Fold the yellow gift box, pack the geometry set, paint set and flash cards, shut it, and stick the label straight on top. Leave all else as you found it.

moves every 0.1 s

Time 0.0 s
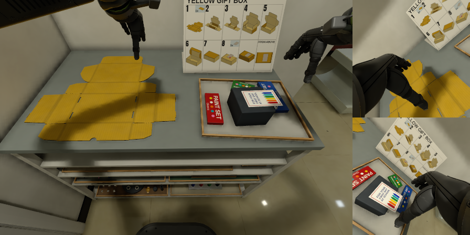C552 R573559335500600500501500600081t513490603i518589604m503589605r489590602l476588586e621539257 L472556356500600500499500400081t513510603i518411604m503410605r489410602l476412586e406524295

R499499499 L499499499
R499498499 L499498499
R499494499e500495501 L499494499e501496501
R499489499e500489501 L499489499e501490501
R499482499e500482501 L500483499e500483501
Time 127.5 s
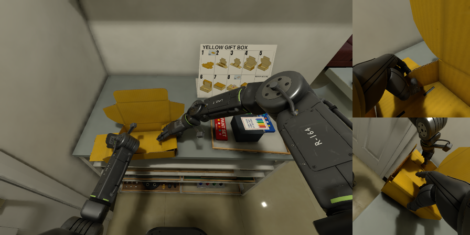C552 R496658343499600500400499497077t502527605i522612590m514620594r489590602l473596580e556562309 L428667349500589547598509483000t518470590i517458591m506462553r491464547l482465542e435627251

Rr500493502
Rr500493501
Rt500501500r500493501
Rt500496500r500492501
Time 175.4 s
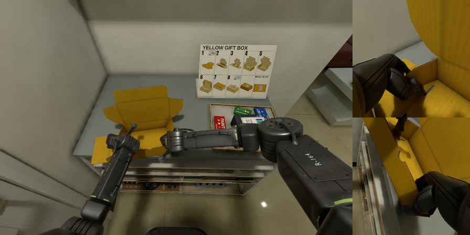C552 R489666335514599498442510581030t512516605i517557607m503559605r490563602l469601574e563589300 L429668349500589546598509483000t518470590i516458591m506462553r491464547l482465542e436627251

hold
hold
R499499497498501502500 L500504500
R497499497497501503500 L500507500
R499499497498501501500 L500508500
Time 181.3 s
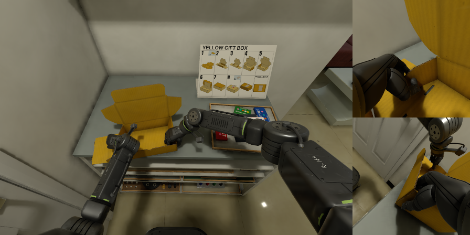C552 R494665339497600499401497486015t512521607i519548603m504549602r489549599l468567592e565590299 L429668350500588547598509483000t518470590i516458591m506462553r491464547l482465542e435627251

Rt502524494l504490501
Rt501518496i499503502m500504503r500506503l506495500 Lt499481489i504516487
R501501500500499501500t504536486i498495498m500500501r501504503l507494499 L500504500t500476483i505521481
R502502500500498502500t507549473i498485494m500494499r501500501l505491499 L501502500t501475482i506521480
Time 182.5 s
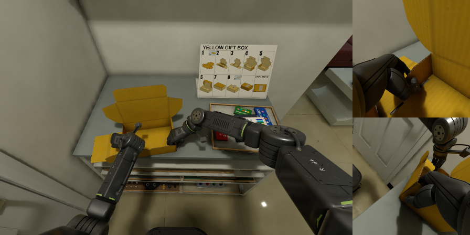C552 R497668339493600498402493479003t513535604i518550604m503550603r489550600l477551592e564593297 L433668350499589546598509484000t519469591i516458592m506462553r491464547l482465542e439627251

hold
R500500499
hold
Rt504537475r501493498
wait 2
R500501499i499476487m499487493r500492497 Lt499485490i503514489
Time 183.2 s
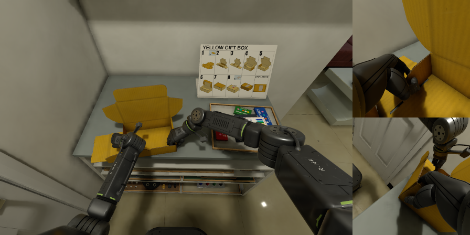C552 R497668340493600497403493479003t514535604i518550604m505550603r490550601l477551592e563593297 L434668350499589546598509484000t519469591i516458592m506462553r491464547l482465542e439627251

R500502499 L501496498t500498499i500502499
R500504499 L501480493t500501500i500499500
R500505499 L500462487500501501500t500502500i500498500
R500509499t504536476i499477488m503489494l500498500 L498455486498505503500t500502499i500498500
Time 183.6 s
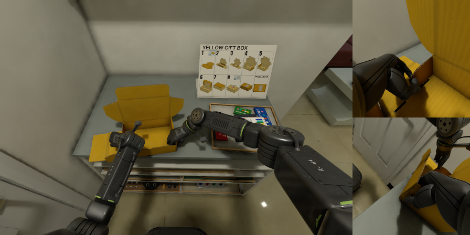C552 R497668340493600498403492479002t513534604i517550604m501549603r489549601l477550592e563593297 L434660348499589546598510483000t519471591i516456592m506462553r491464547l482465542e439628250

R500513499 L496460489495511506500t500503499i500498500e495501491
R501516499 L495467493493515508500t499507500i499491500m500501503r500501502l500501501e496501493
R501519498t507541470i499481491m500493498r501497500l500501500 L494471496492518509500t496511500i498486500m500501506r500501503l500502504e498501494
R501519498 L494472497492518510500t495514501i497483500m499502506r500503504l500501503e499501495
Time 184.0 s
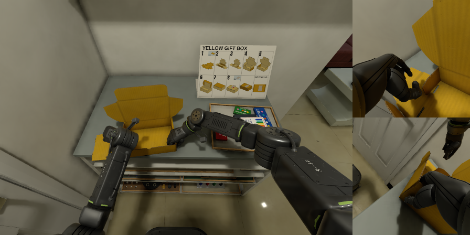C551 R497669341492600498403492479002t513534604i517550604m504549602r489549601l477549592e561594298 L433650346499591541594515468009t518477591i515448592m506463556r492465549l482466544e437628248

R501518498 L494474497492518510500t495511500i498486499m499500505r500501505l501501505e500501496
L496481498494512507500t497505499m500500504e501501497
Rm501491496r500495498l500498499 L497490499t499501499r500499503l501501503
L498498501499502501500i500499500m500500502r500500502
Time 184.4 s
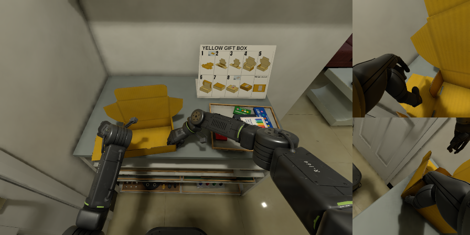C551 R497671341492600498403492479002t513536603i514551604m503551603r489550602l476550592e560595298 L431643344497594534585520452025t513487590i513435591m506464562r492466554l482467549e437629247

L499500501l500500501
Ll500500501
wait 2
R499513499
R499514499
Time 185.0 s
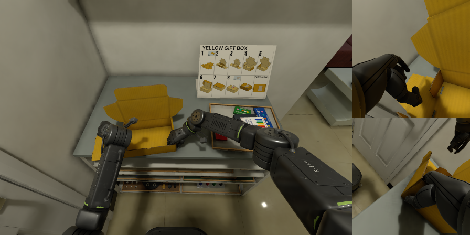C551 R497671341492600498403492479002t514536603i514551604m504551603r489550602l476550591e560595298 L431643344497594534585521452025t514487590i513434591m505464562r492466555l482467550e437629247

R499515499
R499516498
hold
hold
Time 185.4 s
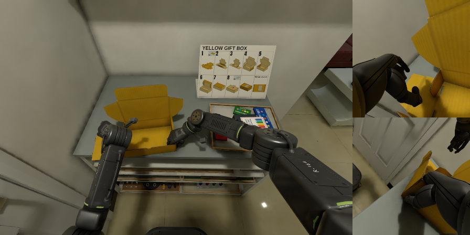C551 R497671341492600498403492479002t514536603i514551604m504551603r489550601l477550591e559595298 L431643345497594535585521452025t514487590i513434591m505464562r492466555l482467550e437629247

hold
hold
R499516498
hold
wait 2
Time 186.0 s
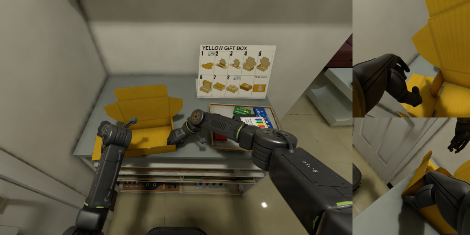C551 R497671341492600498403492479002t514536603i514551604m504551603r489550601l477550591e559595298 L431643345497594535585521452025t514487590i513434591m505464562r492466555l482467550e437629247

R500516498t505535477i503482493m500493498r501496499
Rt504531481i503485494m500494498r501497499
R501516498t503529484i501486495m500495499
Rt502527486i497487496r500497499
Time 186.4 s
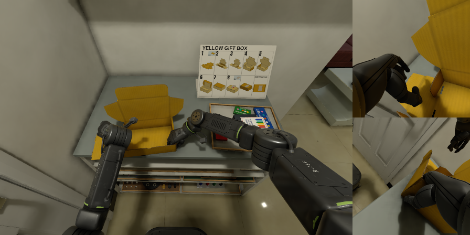C551 R497672341492600498403492479003t515536603i519551604m504551603r490550602l477550591e560595298 L431643344497594534585521452025t514487590i513434591m505464562r492466555l482467550e437629247

R501516497t501525487i498488496m500496499r500498499l500499500
R501517497t501524488i499488496
Rt501523488i500489496
Rt501523489m500496499r500498500
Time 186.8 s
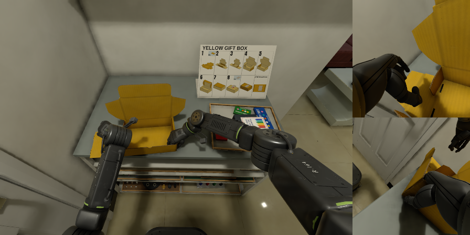C551 R497672341492600498403492479003t514535604i517552605m503551604r490550601l477550591e559596297 L431643344497594534585521452025t514487590i513434591m505464562r492466555l482467550e437629247

Rt501522489r500499500
hold
Ri500490497r500498499
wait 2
R501516498
R501517498
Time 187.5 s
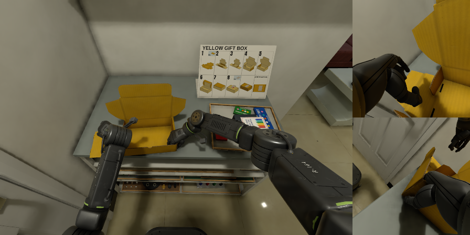C551 R497672341492600498402492479003t515535604i518552604m503551604r489550601l477549591e559596297 L431643344497594534585521452025t514487590i513434591m505464562r492466555l482467550e437629247

hold
hold
hold
L507502503500507502500t499503500i499497500
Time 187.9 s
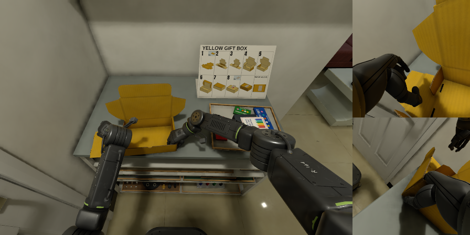C551 R497672342492600498402492479004t515535604i518551604m503551604r489550601l477549591e559596298 L431643345497594535585521452025t514487590i513434591m505464562r492466555l482467550e437629247

L515502504501514504500t499508505i499491506
L520503505501520506500t499512510i499486512
L522503505501522506500t500514513i500484512
L522503505501523506500t502516508i501487506
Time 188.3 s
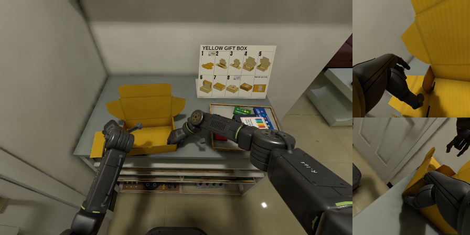C551 R497672342492600498402492479004t515535604i518551604m503551604r489550601l477549591e559596298 L438643346498593536571527435049t513501603i512416604m505464562r492466555l482467550e434629245

L522502505501523506500t502512503i501492501
L522502505502523506500t499507500
L522502505502523506500
L522503505501523506500
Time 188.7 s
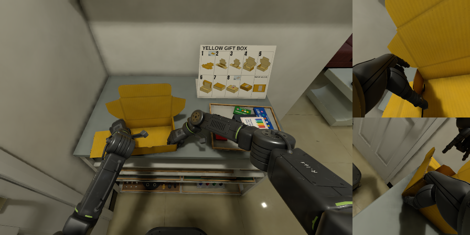C551 R497672342492600498402492479004t515535604i518551604m503551604r489550601l477549591e559596298 L445643347501592538550533420061t513510603i513411604m505464562r492466555l482467550e428628244

L523503505501523506500e478494503
L526507507501523505500e480494506
L528510508501522505500e483494509
L530512510501522506500
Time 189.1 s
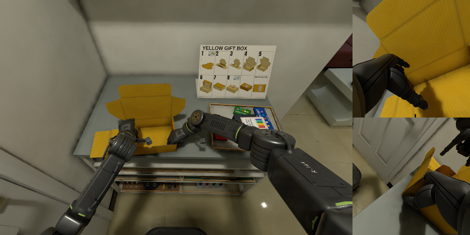C551 R497672342492600498402492479004t515535604i518551604m503551604r489550601l477549591e559596298 L453645348504592539528536411061t513510603i513411604m505464562r492466555l482467550e422626245

L531513510501523506500
L531514511502523506500
L531514510501523506500
L531514511501523506500
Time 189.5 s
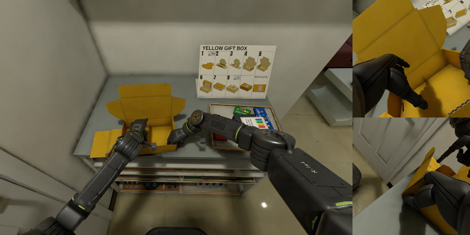C551 R497672342492600498402492479004t515535604i518551604m503551604r489550601l477549591e559596298 L465649351507592539498539408061t512510603i513411604m505464562r492466555l482467550e419624250

L531514511501523506500
L529516513501523505500
L528520516501523505500
L526527523501523505500
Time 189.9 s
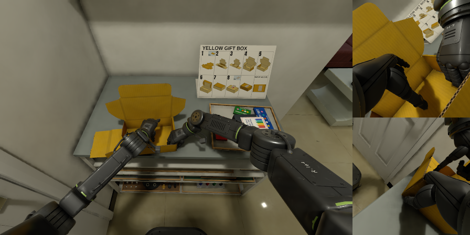C551 R497672342492600498402492479004t515535604i518551604m503551604r489550601l477549591e559596298 L475655355511592538472539413061t512510603i513411604m505464562r492466555l482467550e417621258

L522532527501522506500
L513526523501515504500
hold
hold
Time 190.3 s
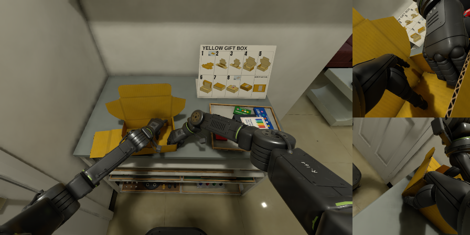C551 R497672342492600498403492479004t515535604i518551604m503551604r489550601l477549591e559596297 L480662360513592537456539419061t512510603i513411604m505464562r492466555l482467550e418617269

hold
hold
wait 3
L500503504
hold
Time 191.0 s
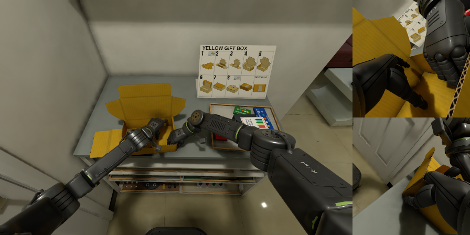C551 R497672342492600498402492479004t515535604i518551604m503551604r489550601l477549591e559596298 L480662361513592537456539419061t512510603i513411604m505464562r492466555l482467550e418617269

L500503504
hold
L500502502
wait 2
L500501504
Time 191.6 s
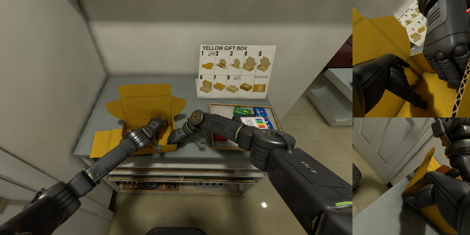C551 R497672342492600498403492479004t515535604i518551604m503551604r489550601l477549591e559596298 L480663361513592537456539419061t512510603i513411604m505464562r492466555l482467550e418617270

L499501506
L499501508
L499501509
hold
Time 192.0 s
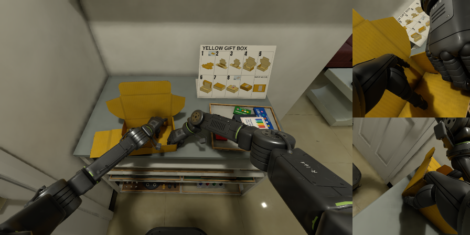C551 R497672342492600498402492479004t515535604i518551604m503551604r489550601l477549591e559596298 L480663363513592537456539419060t512510603i513411604m505464562r492466555l482467550e419616271

hold
hold
hold
R501516497 L500480497499494500500
R501514497 L501459490498487501500e498506489
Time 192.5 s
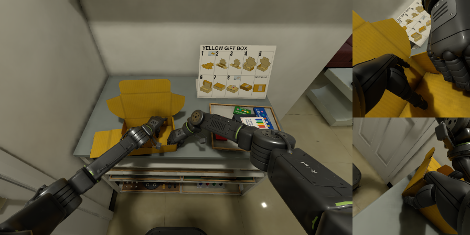C551 R497672342492600498402492479004t515535604i518551604m503551604r489550601l477549591e559596298 L480663364513592537456539419060t512510603i513412604m505464562r492466555l482467550e419616271

R502513497 L501449481497481501500e503510483
R502512497 L502454475496478501500
R501510497 L503466469496476501500
R501509497 L504477464496475501500
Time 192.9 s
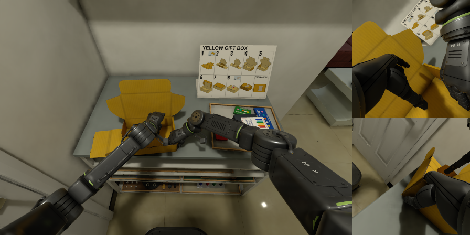C551 R497672341493600498402492479004t515535604i518551604m503551604r489550601l477549591e560595297 L480646355504593535476535409061t512510603i513411604m505464562r492466555l482467550e421620265

L506492461496475501500
L507505461496476501500
L505524472497482501500
L501536485
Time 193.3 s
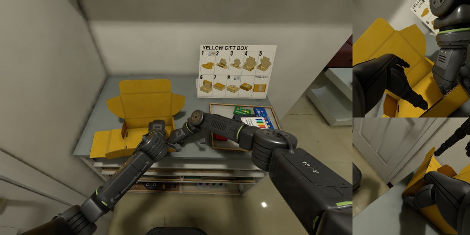C551 R497672341493600498402492479004t515535604i518551604m503551604r489550601l477549591e560595297 L481646343495595531501531405061t512510603i513411604m505464562r492466555l482467550e431626255

L499533495
hold
hold
hold
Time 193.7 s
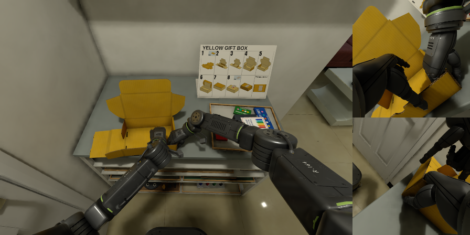C551 R497672341493600498402492479004t515535604i518551604m503551604r489550601l477549591e560595297 L481654342493595530504531405061t512510603i513411604m505464562r492466555l482467550e432627252

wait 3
L500500500
L500499499
Le498499502
hold
hold
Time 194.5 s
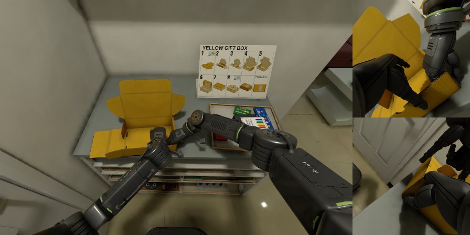C551 R497672341493600498402492479004t515535604i518551604m503551604r489550601l477549591e560595297 L481654341493595530504531405061t512510603i513411604m505464562r492466555l482467550e432627252

hold
hold
R501508497e499503500 Le500503501
Re503505502 L500499500e500508502
Re507509502 Le500513504
